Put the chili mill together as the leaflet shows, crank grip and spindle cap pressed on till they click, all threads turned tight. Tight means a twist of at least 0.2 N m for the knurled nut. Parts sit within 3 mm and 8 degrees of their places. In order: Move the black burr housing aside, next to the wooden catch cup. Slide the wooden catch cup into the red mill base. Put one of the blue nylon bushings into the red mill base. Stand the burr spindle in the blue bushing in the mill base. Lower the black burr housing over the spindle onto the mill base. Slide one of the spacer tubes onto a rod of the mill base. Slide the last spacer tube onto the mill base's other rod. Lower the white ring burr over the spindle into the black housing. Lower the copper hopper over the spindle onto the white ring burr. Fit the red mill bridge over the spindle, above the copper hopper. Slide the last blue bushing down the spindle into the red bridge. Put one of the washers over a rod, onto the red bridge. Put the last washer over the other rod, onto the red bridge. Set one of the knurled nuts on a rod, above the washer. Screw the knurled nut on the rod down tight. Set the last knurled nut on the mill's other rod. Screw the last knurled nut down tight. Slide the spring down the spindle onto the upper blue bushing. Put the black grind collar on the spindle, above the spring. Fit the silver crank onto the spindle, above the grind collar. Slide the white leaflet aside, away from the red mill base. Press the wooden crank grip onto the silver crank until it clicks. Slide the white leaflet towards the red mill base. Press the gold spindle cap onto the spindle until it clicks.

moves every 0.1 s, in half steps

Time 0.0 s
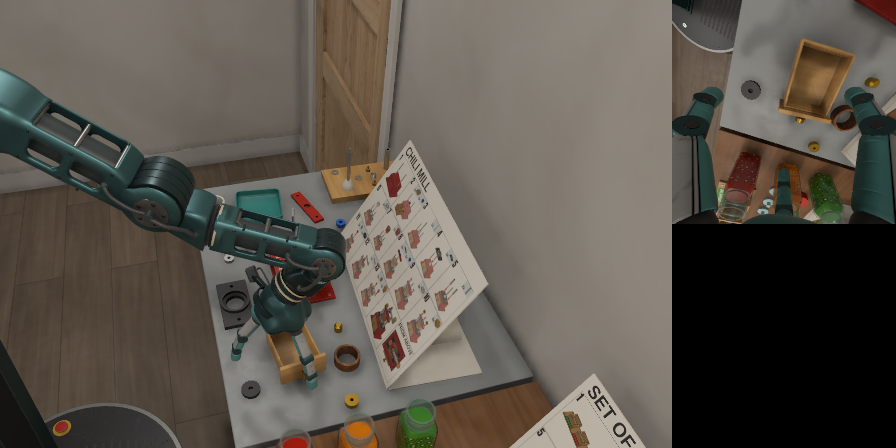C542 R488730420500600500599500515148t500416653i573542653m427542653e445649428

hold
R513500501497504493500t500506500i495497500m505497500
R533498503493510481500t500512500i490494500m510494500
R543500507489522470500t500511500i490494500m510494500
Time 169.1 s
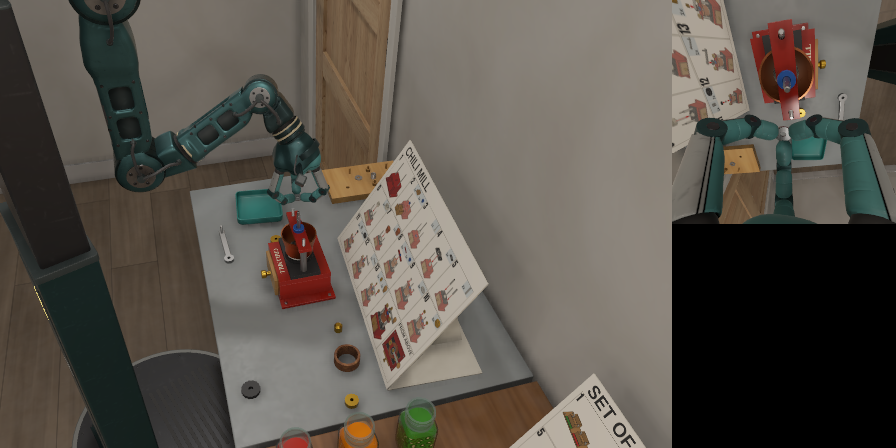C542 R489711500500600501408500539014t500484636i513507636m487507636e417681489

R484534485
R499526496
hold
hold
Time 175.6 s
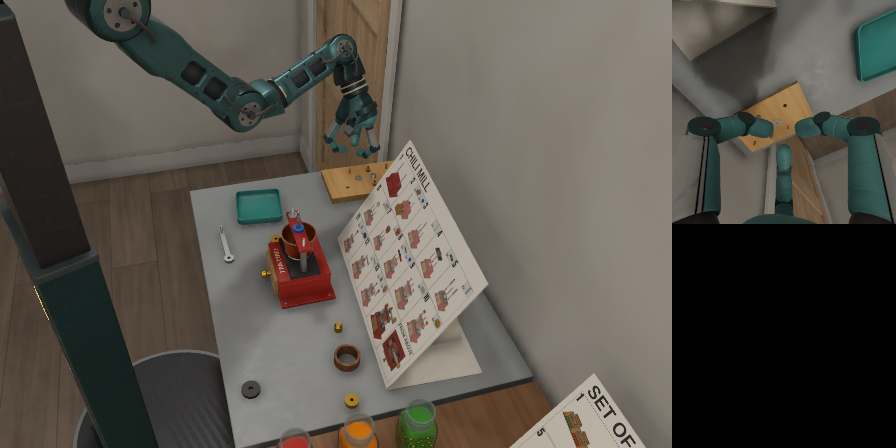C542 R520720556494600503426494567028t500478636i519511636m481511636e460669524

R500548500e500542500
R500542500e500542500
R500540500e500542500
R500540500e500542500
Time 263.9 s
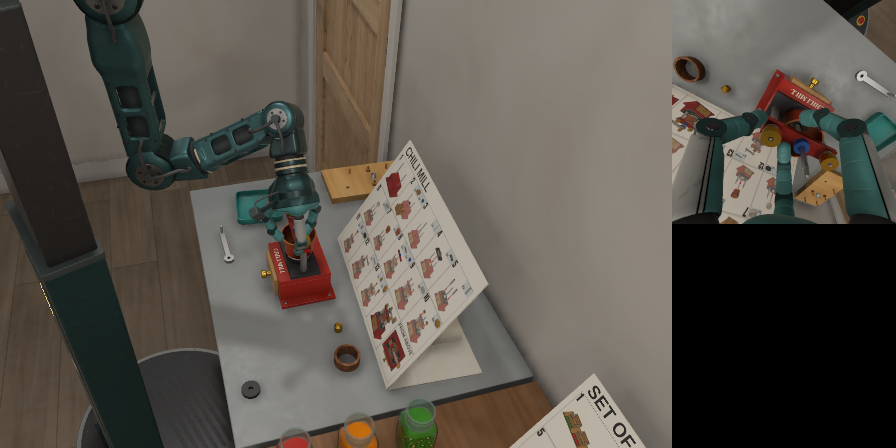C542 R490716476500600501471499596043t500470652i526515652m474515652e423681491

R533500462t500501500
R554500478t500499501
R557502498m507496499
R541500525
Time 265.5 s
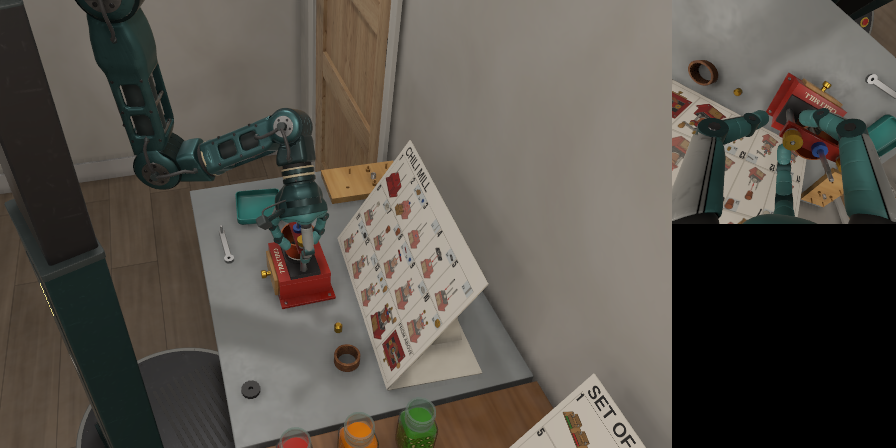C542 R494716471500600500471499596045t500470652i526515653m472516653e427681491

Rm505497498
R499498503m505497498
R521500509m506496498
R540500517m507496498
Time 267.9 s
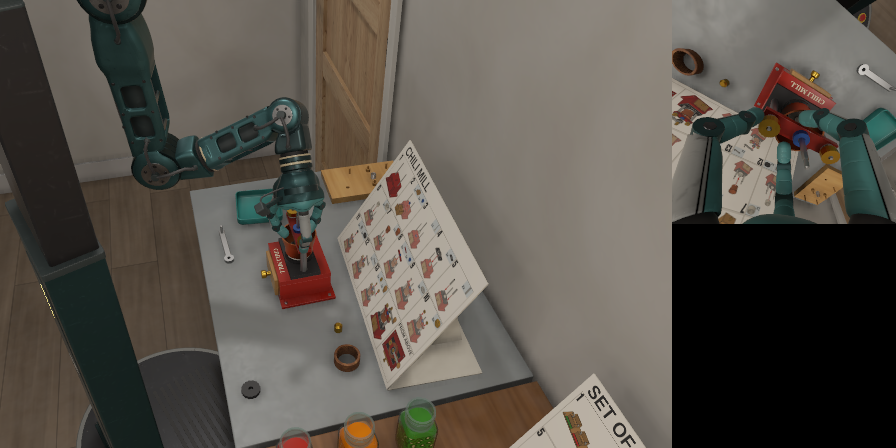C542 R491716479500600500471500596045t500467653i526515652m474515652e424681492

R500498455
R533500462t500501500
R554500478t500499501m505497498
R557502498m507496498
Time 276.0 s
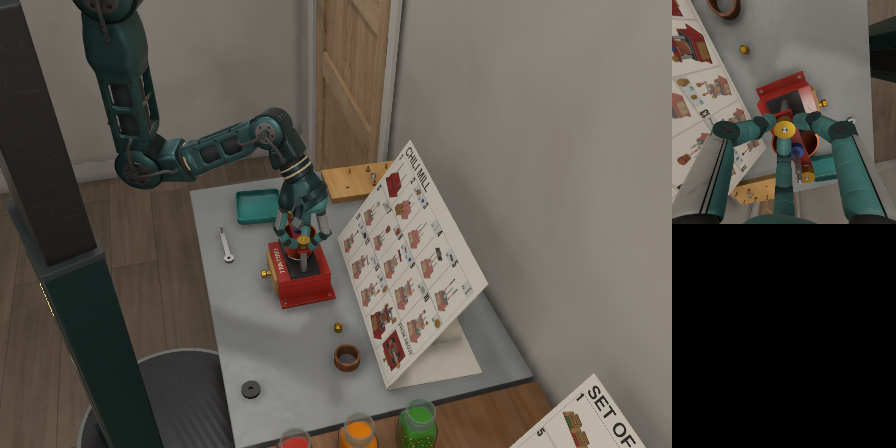C542 R495716477500600500418500557021t500481653i518510653m485509653e419681492

R500500500500504500500t500519490i477486486m522487486
R500500500500526500500
R500500500500552500500t500519490i476486485m522487485
R500498500500564500500t500518491i478487487m521488487
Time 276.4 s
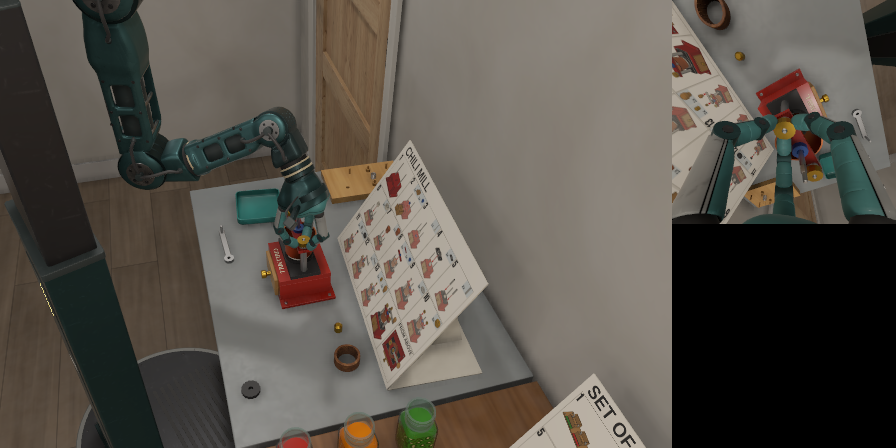C542 R495716477500600500431500572019t500482652i517510652m486508652e421681491

R500498500500566500500t500520489i475486484m524486484
R498500501500568500500t500522488i473484482m526485482
R498500501500568500500t500525486i470483479m529484479
R499498503501568502500
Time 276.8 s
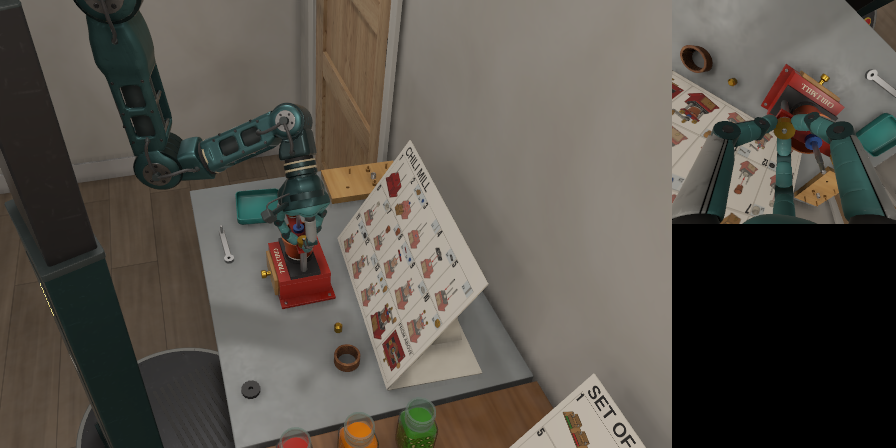C542 R495716476501600500473500596019t500482652i516509652m486508652e428680492

R499498503501562502500
R499498503500540500500
R499498503
hold
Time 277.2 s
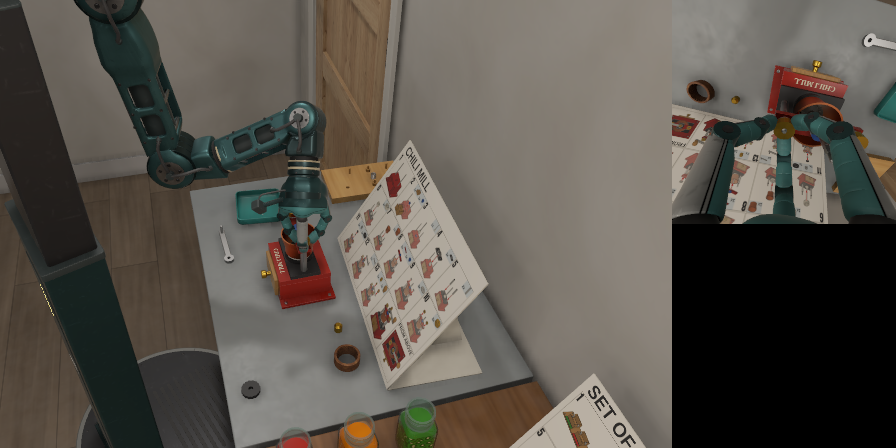C542 R495716476501600500502500600019t500482652i516509652m486508652e433680492

hold
Rt500513494i484491492m516491491
Rt500501500i499500500m501500500
Rt500499500i501500500m499500500
Rt500499500i501501500m499501500
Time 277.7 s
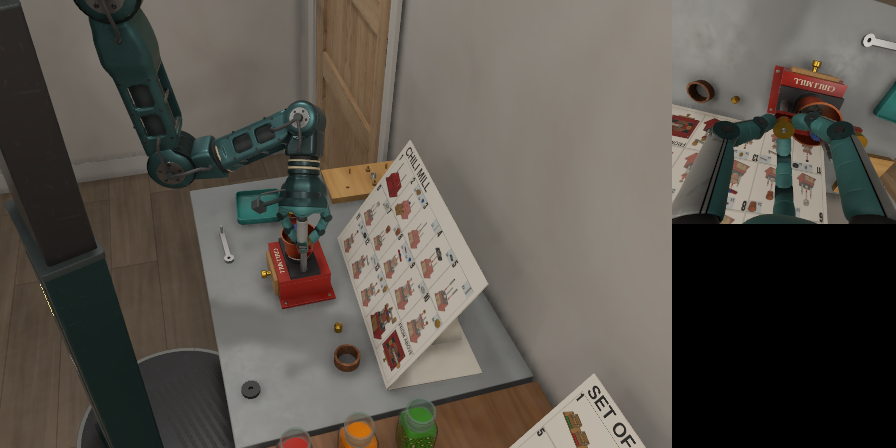C542 R495716477500600500502500600022t500480653i517510653m484509653e433680492

Rt500499499i501501499m499501499
Rt500499499i502501499m498501499
Rt500496499i504502500m495503500
Rt500496499
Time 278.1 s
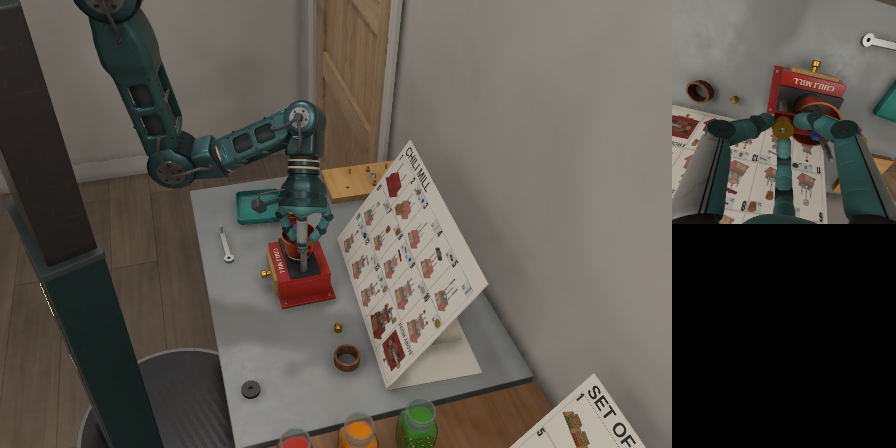C542 R495716477500600500502500600029t500476652i520512652m481511652e433680492

hold
Rt500499500
R500500500500480500500t500501500
R500500500501446502500
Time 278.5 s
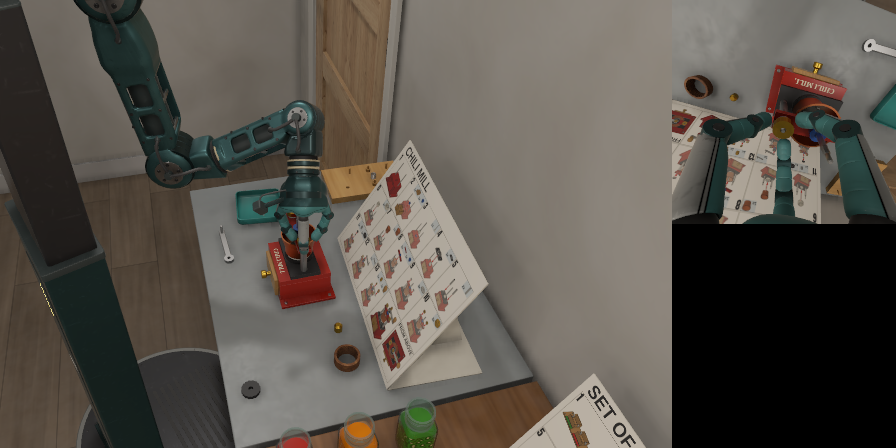C542 R495716477500600500491500600033t500475652i521512652m478512653e432680492

R500500500500420500500
R499500498500412500500
R498500501502412499500
R500500500501412497500
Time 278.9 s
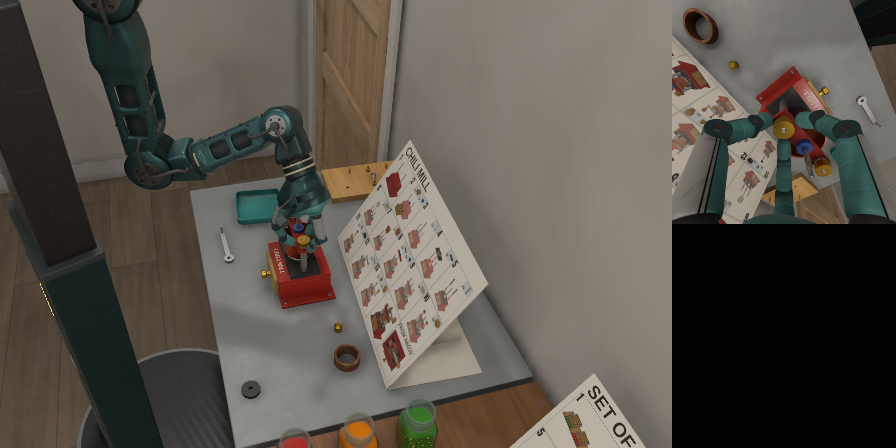C542 R495716477499600501433499574033t500476652i521512652m478512653e423681491

R500500500499430498500
R500500500499466498500
hold
hold
Rt500502501i498499500m503498500
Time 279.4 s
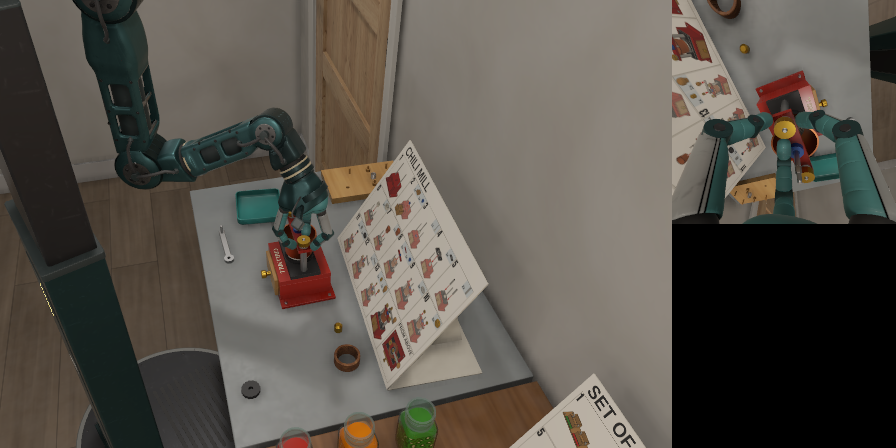C542 R495716477500600500417500557033t500476652i521512652m478512653e419681492

Rt500504501i496498500m505497500
Rt500505500
Rt500506500i496498500m505497500
Rt500506500i499500500m505497500
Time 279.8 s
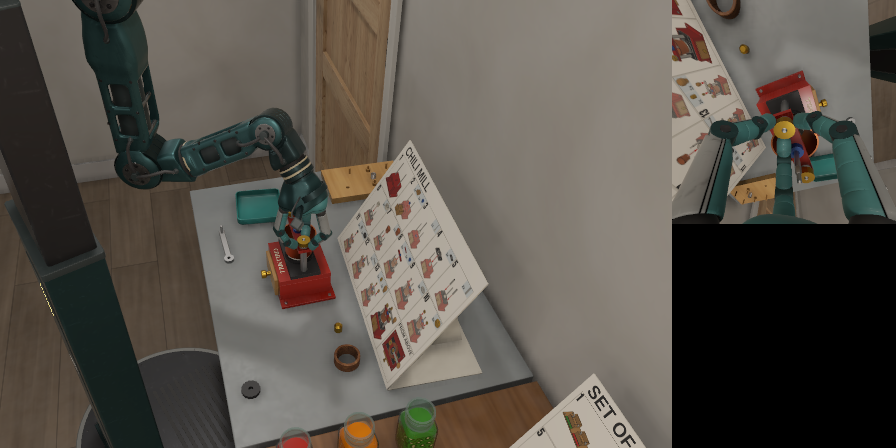C542 R495716477500600500418500557024t500480653i519511653m483510653e419681492

Rt500500499m505497500
R500500500t500506497i492495496m507496496
Rt500515493i481489490m518490489
R500500500500504500500t500519490i477486486m522488485
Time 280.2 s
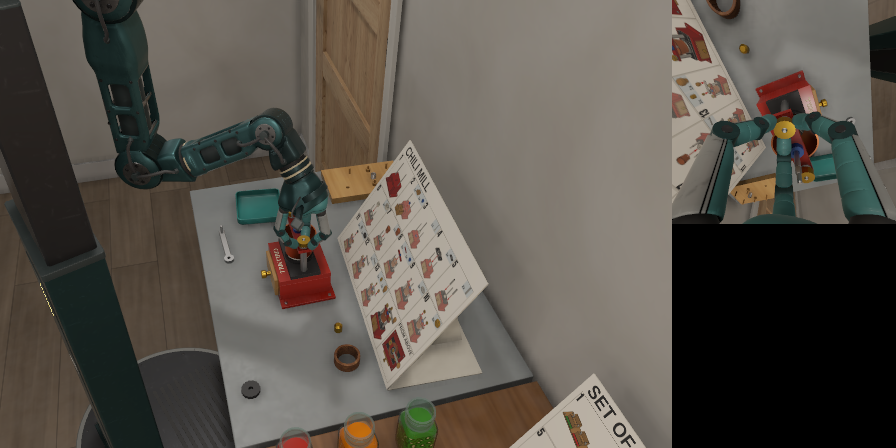C542 R495716477500600500418500557020t500482653i517510652m486508653e419681492

R500500500500528500500t500518491i478487487
R500498500500552500500t500520490i476486485m523487484
R500498500500564500500t500522488i473484482m526485482
R497498499500568500500t500524486i470482479m527484480
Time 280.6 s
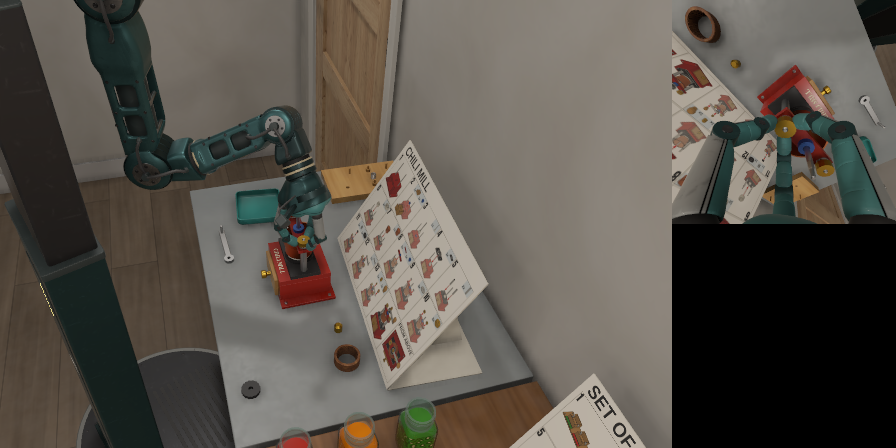C542 R496716477501600500444500583019t500482652i518510652m487507651e422681491

R496498500501568502500m526485481
R497498499501568502500
R498500501501568502500i471483479
R498498501498564501500
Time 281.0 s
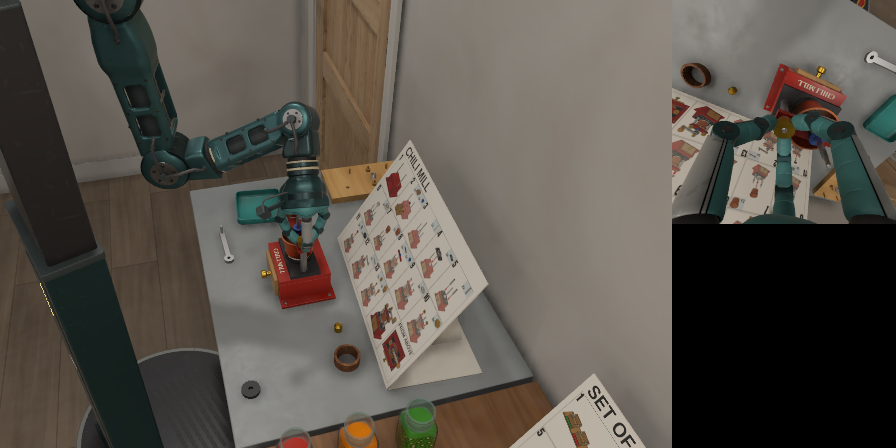C542 R495716477500600500490500599019t500482652i517510652m486508652e430680492

R498498501498542501500
hold
hold
Ri472482480m525486482
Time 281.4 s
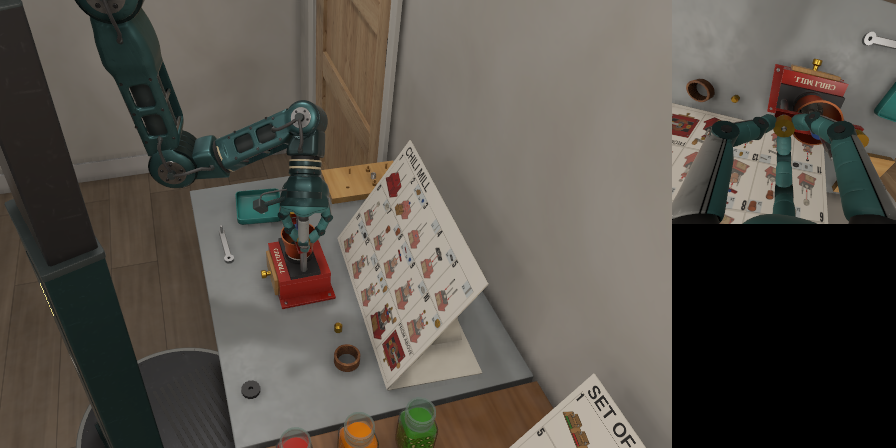C542 R496716477500600499502501600018t500481652i517510652m488507651e433680492

Rt500520490i478486486m519489487
Rt500507497i492495496m507496496
Rt500499500i501500500m499500500
Rt500499500
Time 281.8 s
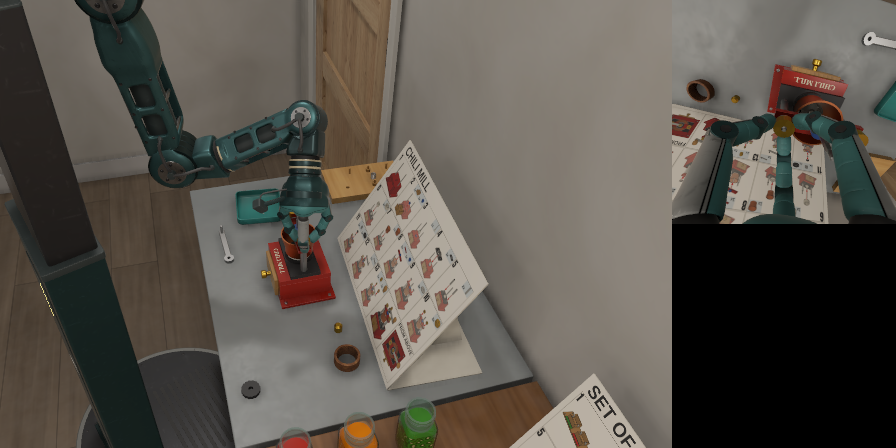C542 R496716477500600499503501600022t500479653i518510652m486508652e433680492

R496500500t500498500i501501500m499500500
Rt500498499i502501499m499500499
Rt500496499i504502500m496502499
Ri502501500m495503499
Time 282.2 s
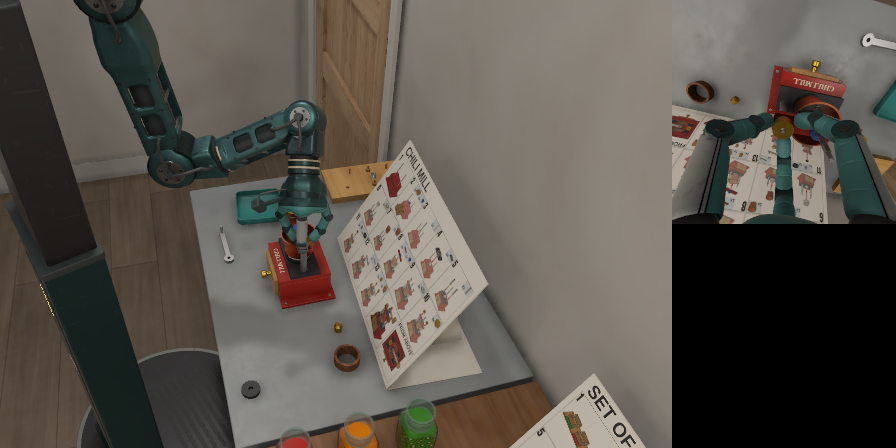C542 R495716477500600500503500600029t500476652i521512652m482510652e433680492

Rt500499500m494503500
Rm497502501
R500500500500494500500i501500500
R500500500502464499500
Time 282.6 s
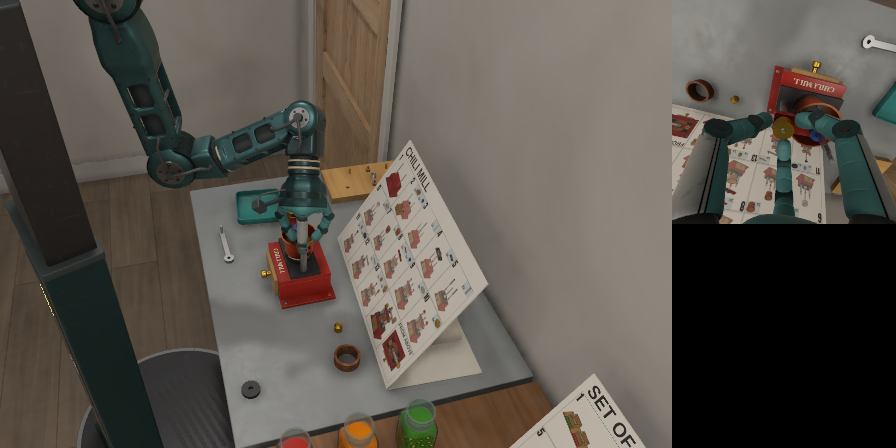C542 R495716477500600500498500600033t500476652i521512652m478513652e433680492

R500500500502430499500
R500500500500414500500
R498498501500410500500
R498498501499412498500
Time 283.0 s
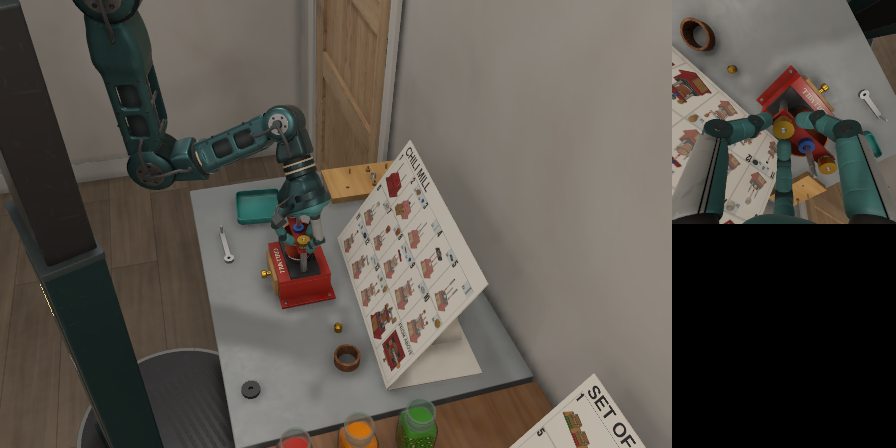C542 R495716477499600500439499579033t500476652i521512652m478513652e424681491

R500500500499418498500
R502500499499448498500
hold
hold
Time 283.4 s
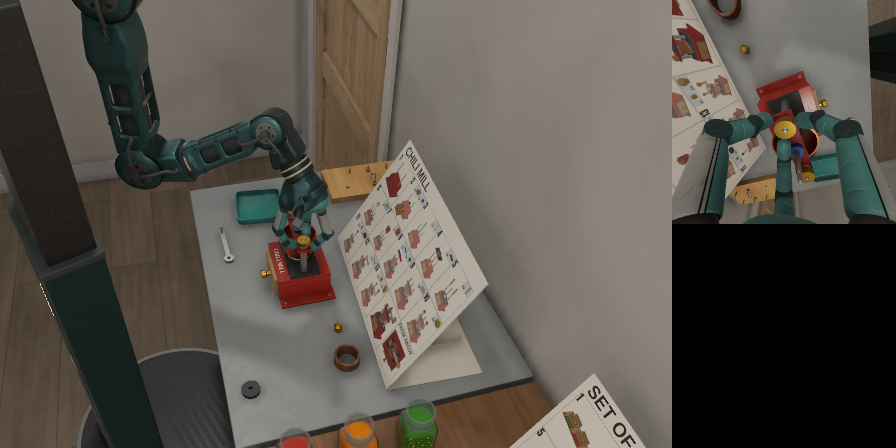C542 R495716477500600500418500557033t500476652i521512652m478513652e419681492

hold
R498500501500500500500t500504500i496498500m504498500
hold
R500500500t500504500m504498500
Rt500504500i496498500m504498500
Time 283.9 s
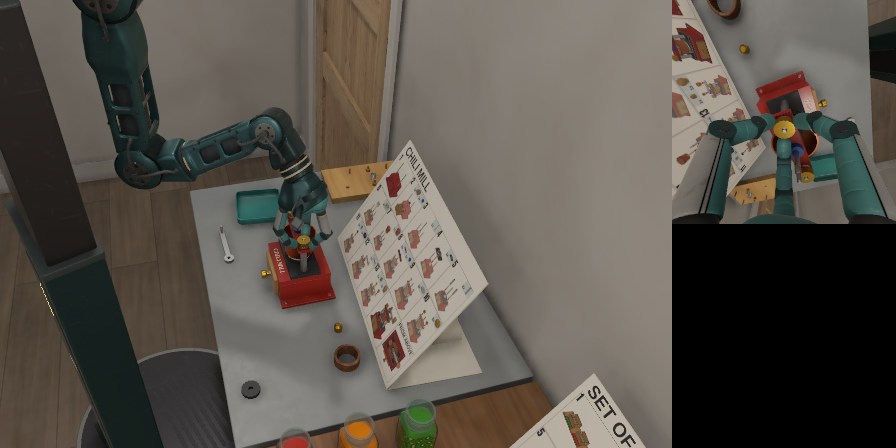C542 R495716477500600500418500557026t500479652i519511652m482511652e419681492

Rt500499500i500500501m504498500
Rt500499500m504498500
Rt500501499i498499499m501499499
Rt500511496i487492493m512493493
Rt500518492i478487487m520488487
Rt500515493i480489489m518490489
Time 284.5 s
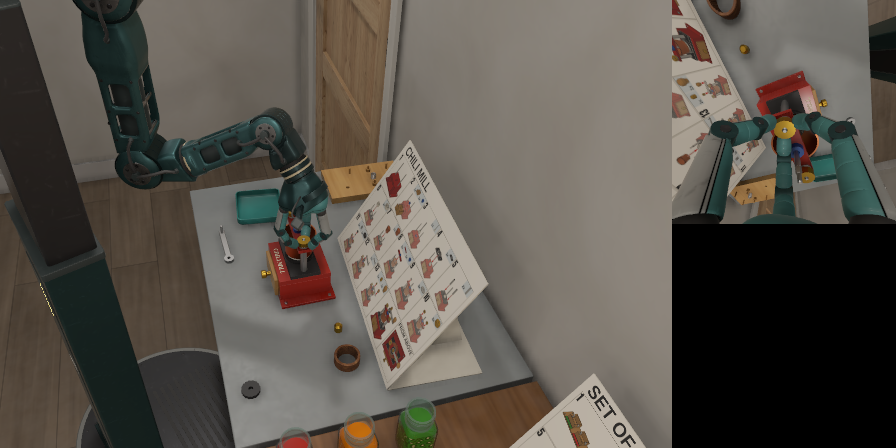C542 R495716477500600500418500557020t500482652i517510652m486508652e419681492

R500500500500514500500t500516492i478487487m520489488
R500500500500540500500
R500500500500560500500
R500500500500568500500t500518491i477487486m521488486
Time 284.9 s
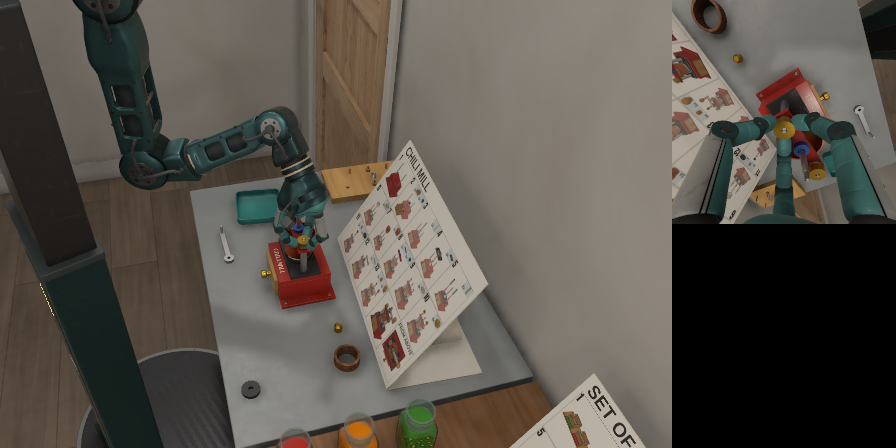C542 R495716477500600500434500576019t500482652i516510652m486508651e421681491

R500500500500568500500t500520490i475486484m524486484
R500500500500568500500t500523488i472484481m527485481
R497500499501568502500t500524486i471483479
R496500500501568502500m524486483
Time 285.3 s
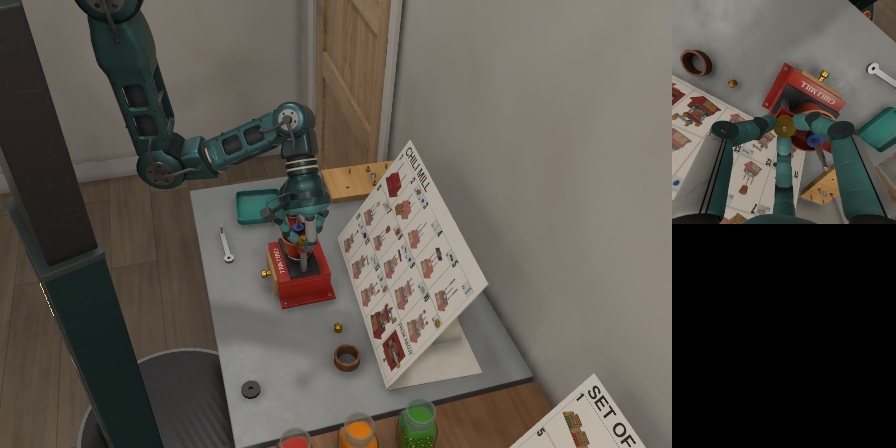C542 R496716477501600500478500598019t500481652i517510652m487507651e429680492

R496498500501554502500
R497498499501528502500
hold
hold
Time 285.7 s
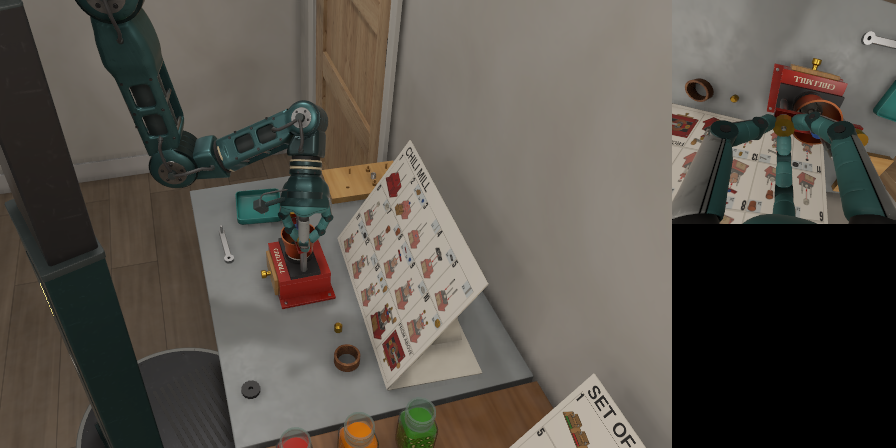C542 R496716477500600500502500600018t500481652i517510652m488507651e434680492

Rt500519490i477487486m518490488
Rt500507497i492495496m507496496
Rt500499500i501500500m499500500
Rt500499500
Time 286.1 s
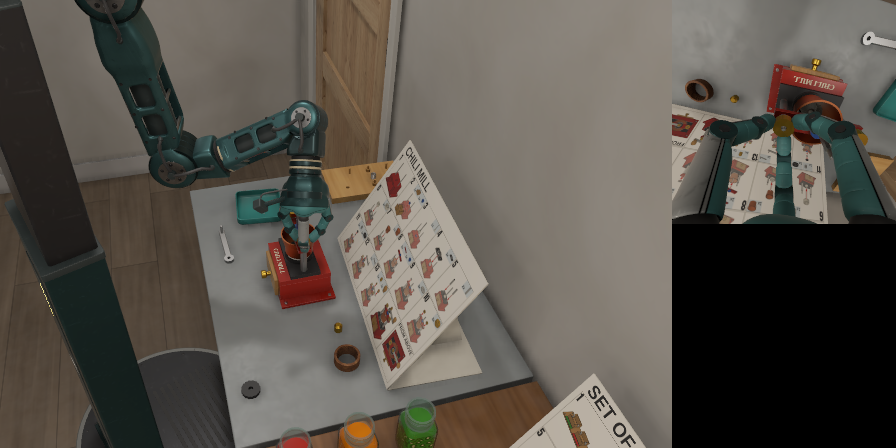C542 R496716477500600500502500600021t500479652i518510652m487508651e434680492

Rt500499500i501501500m499500500
Rt500498500i502501500m500500499
Rt500497500i503502500m499501499
Ri502501500
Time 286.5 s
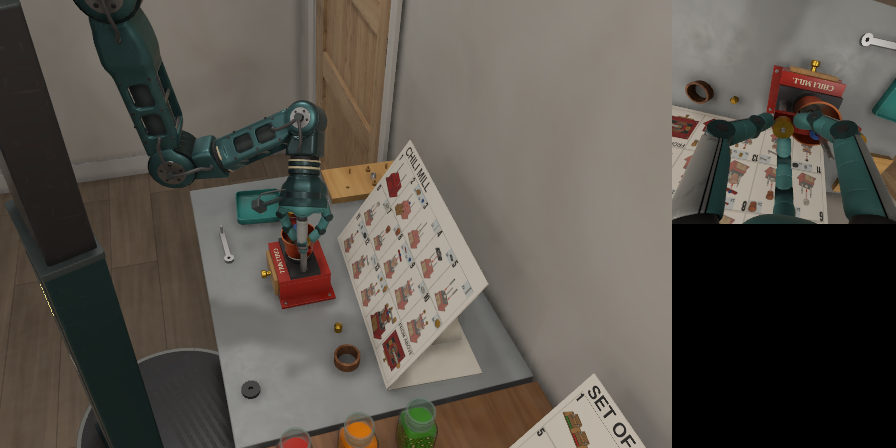C542 R495716477500600500503500600027t500477653i520511652m484509651e434680492

Rt500500499
R500500500
R500500500500494500500t500501500
R500500500500464500500
